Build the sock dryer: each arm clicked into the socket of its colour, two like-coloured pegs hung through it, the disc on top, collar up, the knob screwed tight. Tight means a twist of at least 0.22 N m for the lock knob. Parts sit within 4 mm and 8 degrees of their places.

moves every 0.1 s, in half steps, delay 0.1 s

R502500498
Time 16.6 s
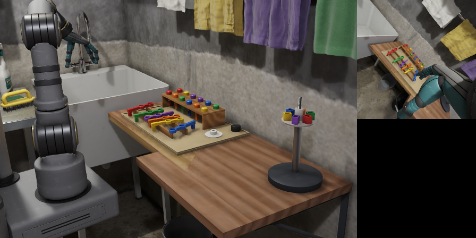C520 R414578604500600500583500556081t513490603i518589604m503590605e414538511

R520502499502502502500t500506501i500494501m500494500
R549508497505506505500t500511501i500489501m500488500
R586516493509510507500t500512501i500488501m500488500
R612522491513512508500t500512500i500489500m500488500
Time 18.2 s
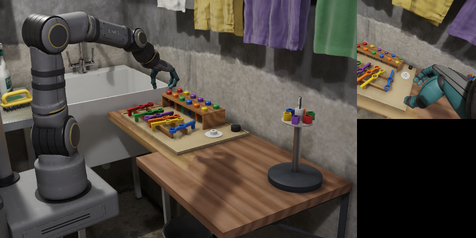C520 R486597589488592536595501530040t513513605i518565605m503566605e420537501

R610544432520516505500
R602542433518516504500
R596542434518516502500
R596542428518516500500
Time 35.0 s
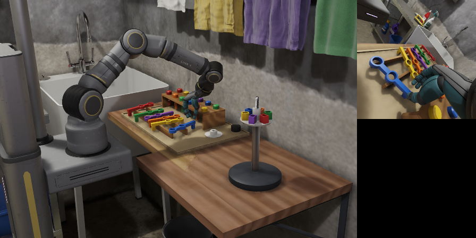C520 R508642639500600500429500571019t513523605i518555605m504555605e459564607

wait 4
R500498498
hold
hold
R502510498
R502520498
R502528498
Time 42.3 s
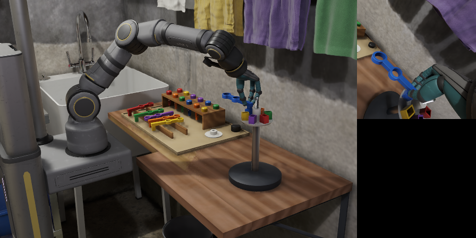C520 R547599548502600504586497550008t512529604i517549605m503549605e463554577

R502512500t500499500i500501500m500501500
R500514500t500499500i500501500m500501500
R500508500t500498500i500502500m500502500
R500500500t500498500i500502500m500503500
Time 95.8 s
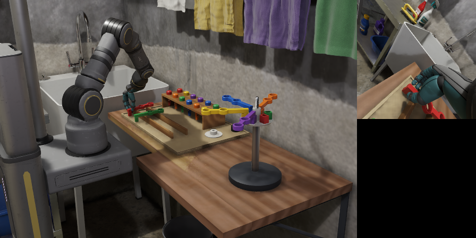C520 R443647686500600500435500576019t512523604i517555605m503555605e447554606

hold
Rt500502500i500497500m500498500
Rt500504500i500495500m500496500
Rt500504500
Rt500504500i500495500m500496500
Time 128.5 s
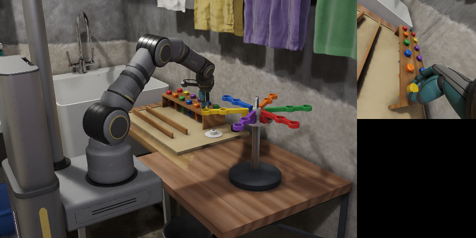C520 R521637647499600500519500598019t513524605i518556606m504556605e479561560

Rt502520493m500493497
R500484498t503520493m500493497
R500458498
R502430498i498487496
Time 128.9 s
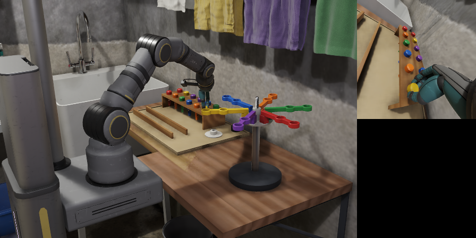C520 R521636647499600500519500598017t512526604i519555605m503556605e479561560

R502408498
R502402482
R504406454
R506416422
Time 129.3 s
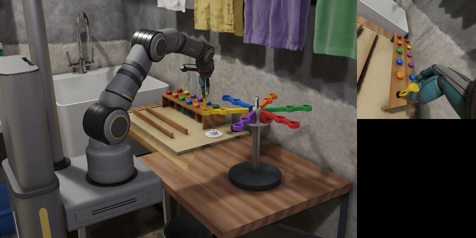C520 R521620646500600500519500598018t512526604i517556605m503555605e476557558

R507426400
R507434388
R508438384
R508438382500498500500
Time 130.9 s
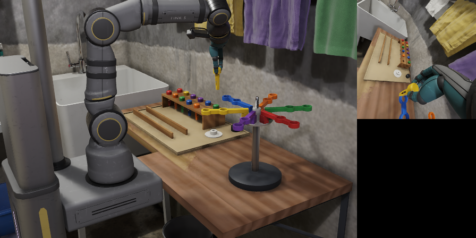C520 R526578565500600501518499598018t512526604i517556605m503555605e449537522

R510490368
R510506384
R508526412
R505532446
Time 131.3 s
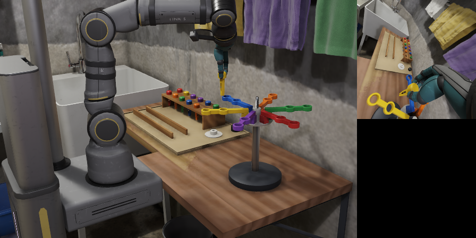C520 R528577544500600501518499598018t512526604i517556605m503555605e449537521

R503522474
hold
hold
hold
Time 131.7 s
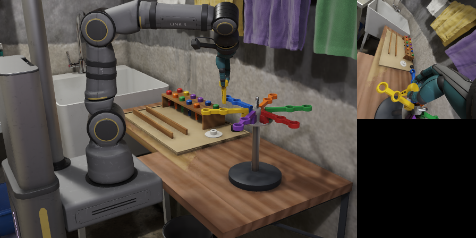C520 R528581539500600500518500598018t512526604i517556605m503555605e449537520

hold
hold
R502500502
R502502502
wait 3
R502524500
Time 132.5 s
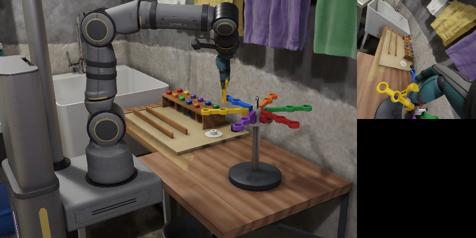C520 R528581539500600500518500598018t512526604i517556605m503555605e449537520

R500548498
R500568498
R500572498502500502500
R500566498
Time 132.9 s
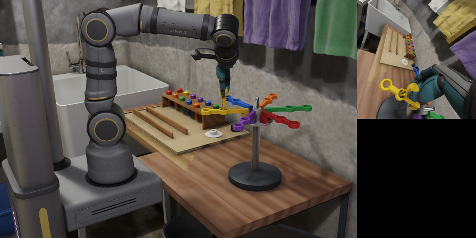C520 R528590539500600500518500598018t512526604i517556605m503555605e449537520

R502552498
R502530500
hold
hold
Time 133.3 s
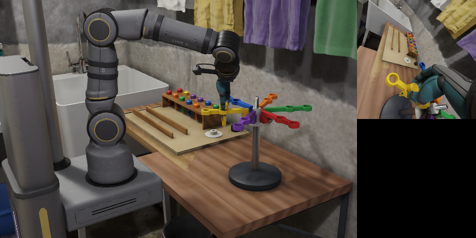C520 R528598539499600501518499598018t512526604i517556605m503555605e451537520

R500500500
hold
Rt502515495i500489497m501495499
Rt501505499i500496499m500498500
Rt500499500i500501500m500501500
Rt500499500
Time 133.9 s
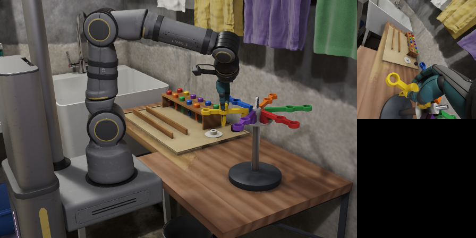C520 R528598539499600501518499598018t513525604i518556605m503556605e451537520

Rt500499500i500502500m500502500
Rt500498500i500502500m500502500
Rt500493500i500506500m500506500
hold
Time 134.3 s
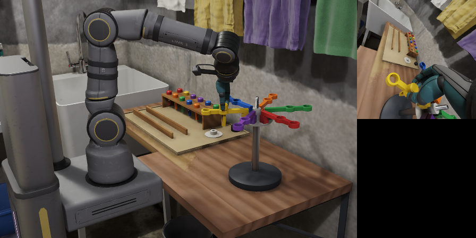C520 R528598539499600501518499598023t512523605i518559605m503558605e451537520

Ri500502500m500503500
hold
hold
R502498500
R502494500m501500500
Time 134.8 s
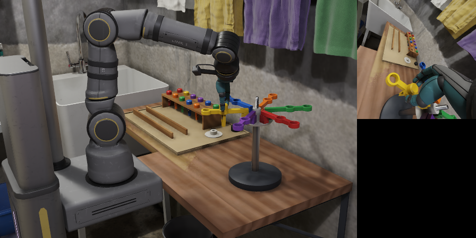C520 R528598539499600501518499598033t512517605i518562605m503563605e451537520

R501474504
R500454514
R496456548500502500500
R490472585500504500500
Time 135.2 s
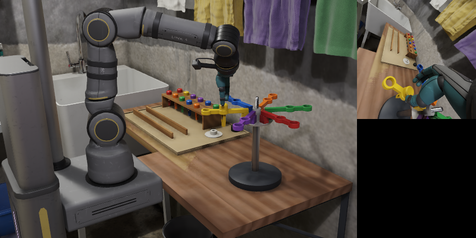C520 R528593540499600501518499598034t512516605i518562605m504563605e450537520

R486490615500506500500
R487498627500506500500
R487508629500506500500
R487516627
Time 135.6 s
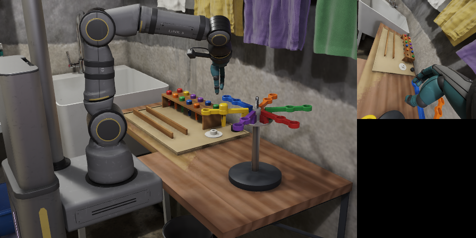C520 R526591560499600500521500598034t512516605i518562605m504563605e447537521

R485524625500504500500
R485530625500506500500
R485534625500506498500
R485536623502506498500
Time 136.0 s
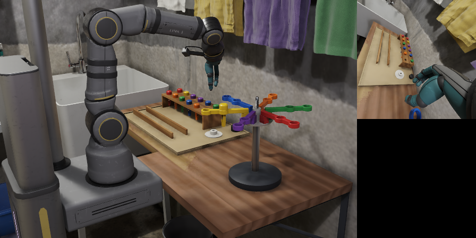C520 R523595583499600499524501597034t512516605i518562605m504563605e450537524

R488538621
R488540621502504498500
R488544621500506500500
R488546621500506500500
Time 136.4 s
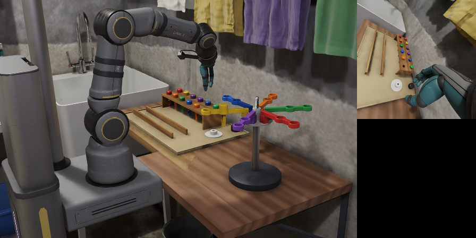C520 R520602604499600500527500596034t512516605i518562605m504563605e456538529

R488546621
R488548619502504498500
R488548619502506498500
R488548619
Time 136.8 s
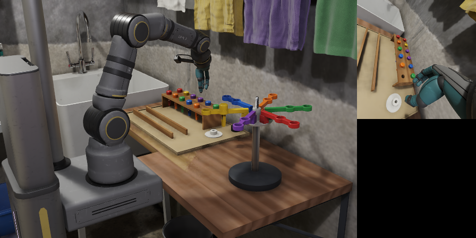C520 R518610626499600500530501595034t512516605i518562605m504563605e465542539

R488548619500506498500
R488548617
R489550614500506498500
R490554604
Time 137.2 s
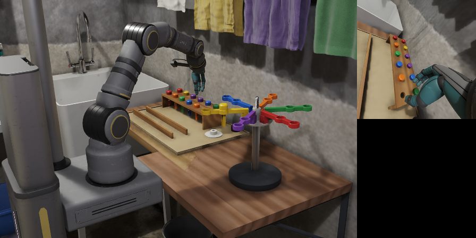C520 R515619647499600500533500594034t512516605i518562605m504563605e471551554

R494562574
R498564542
R502546516
R501524504
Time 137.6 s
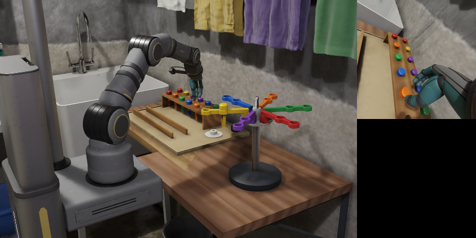C520 R513629660500600500534500594034t512516605i518562605m504563605e473562566

hold
hold
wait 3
R503498496
R503496496
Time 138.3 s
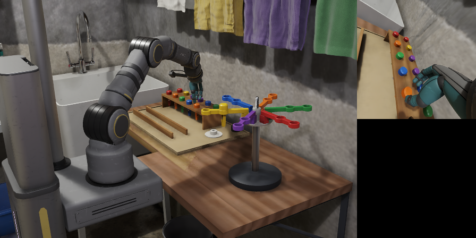C520 R514631660500600500534500594034t512516605i518562605m504563605e473563567

hold
hold
R500498498
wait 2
R500512498500502500500
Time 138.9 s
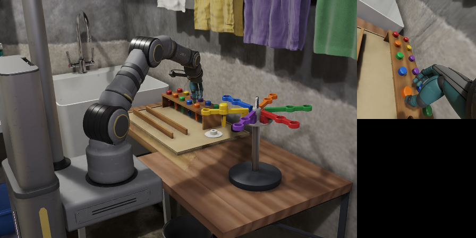C520 R514631660500600500534500594034t512516605i518562605m504563605e473563567

R500522498
R500532498
R502532498
R502522498
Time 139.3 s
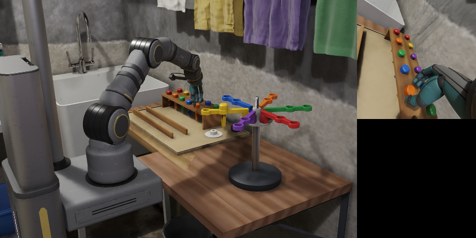C520 R514635660500600500535500594034t512516605i518562605m504563605e473564568

hold
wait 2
Rt500503500i500497500m500498500
Rt500505500i500495500m500495500
Rt500505500i500495500
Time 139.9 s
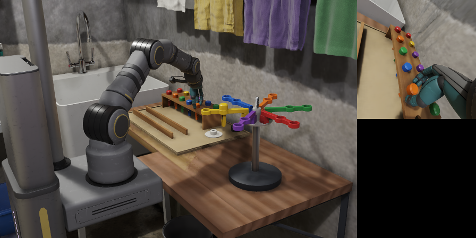C520 R514637660500600500535500594033t512517605i518561605m504562605e474565568

Rt500505500i500495500m500495500
Rt500504500i500495500m500495500
Rt500504500i500495500m500495500
Rt500499500i500500499m500495500
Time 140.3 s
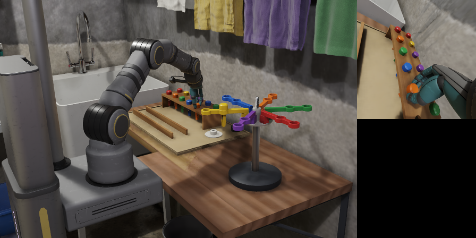C520 R514637660500600500535500594022t512522605i518556606m504556605e474565568

Rt501506499i500496499m500499500
Rt502514496i500492498m500498499
Rt502517495i499491497m500498498
R500494498i499491497m500496498
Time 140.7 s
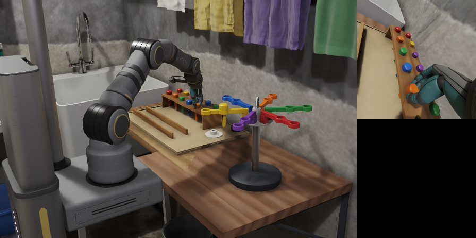C520 R514637660500600500535500594019t513523605i518554605m504554606e474565568

R500472498t501515496i499489497m500494498
R500444500
R502416500t501516495i500488496
R503404494t502517495
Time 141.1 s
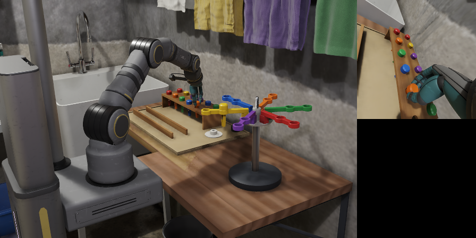C520 R514633660500600500535500594018t512524604i518554605m503554605e473564567

R516406468
R531420438
R547434409t503518495
R552446396t503519494i498488497
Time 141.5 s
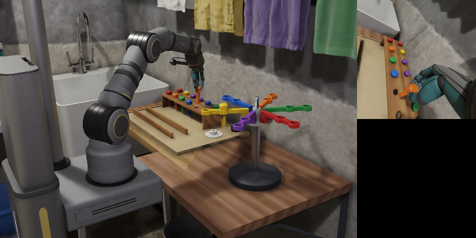C520 R516617656500600500535500594018t512524604i519553605m503554605e472558562

R555452390t503520493i498487496m500494497
R555454388t503521493m500493497
R558454387i499486495
R558454387
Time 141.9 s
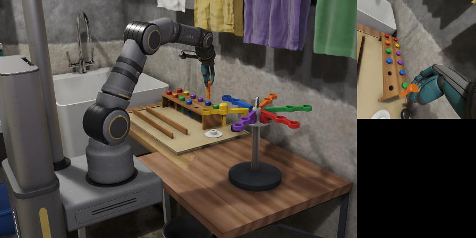C520 R525608637500600500535499594017t512524604i518554606m503554605e472549549

R557454389
R555454388
R555454388
R555454388
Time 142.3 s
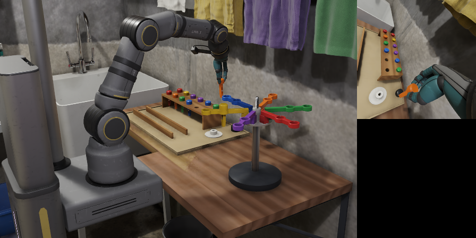C520 R535600617500600500535500594017t512524604i518554606m503554605e471545539

R557454389
R557454389
R557454389
R555456388
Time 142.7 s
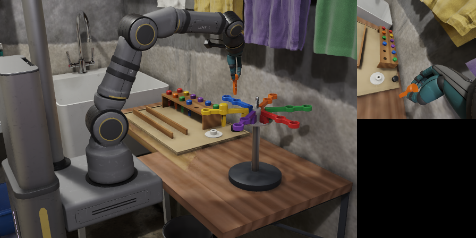C520 R547591595500600500535500594017t512524604i518554606m503554605e472543532

R555456388
R557456389
R557454389e538518487
R555460392
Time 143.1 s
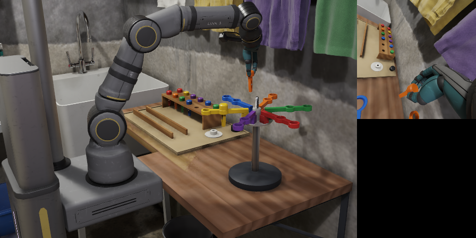C520 R555584578500600500535500594017t512524604i518554606m503554605e475544529

R544482413
R531506436
R519514464
hold
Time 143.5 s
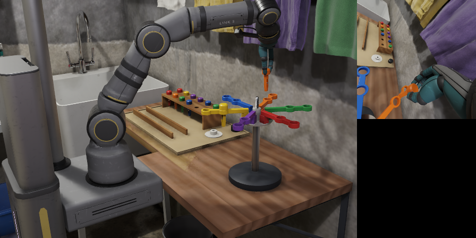C520 R563580562500600500535500594017t512524604i518554606m503554605e481547526

R503502496
hold
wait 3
R500500502
hold
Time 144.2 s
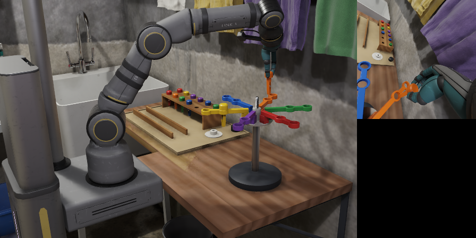C520 R564581560500600500535500594017t512524604i518554606m503554605e482548526

R500500502
hold
hold
R500524500
R500548500502498502500
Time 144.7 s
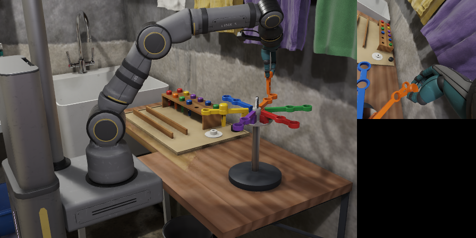C520 R564581560500600500535500594017t512524604i518554606m503554605e482548526

R500568500504498503500
R502574498504500503500
R502566498
R500552498502500502500
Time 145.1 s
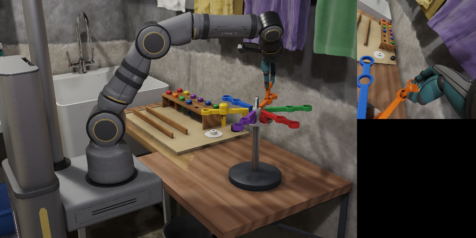C520 R564591560499600502534499594017t512524604i518554606m503554605e481547525

R500530500
hold
hold
R500500500
